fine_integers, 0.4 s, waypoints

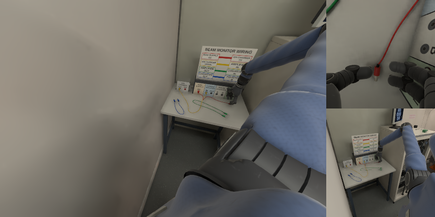R 380 -1082 42, 13 -14 -98, 66 -72 19, 30, tips 0 -27 159, 15 25 160, -15 25 160. Base. Head -39 40. Camera 119 -64 663, 60 -47 -65, -62 -78 0
38042,-108164,4231,27612,10771,1075,2987,0,-2693,15881,1517,2544,15997,-1517,2544,15990,0,0,0,-6723,6999

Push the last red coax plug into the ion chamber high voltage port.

38198,-108288,1631,27960,9885,984,3010,0,-2701,15877,1517,2607,16072,-1517,2525,16063,0,-1,3,-6716,6999
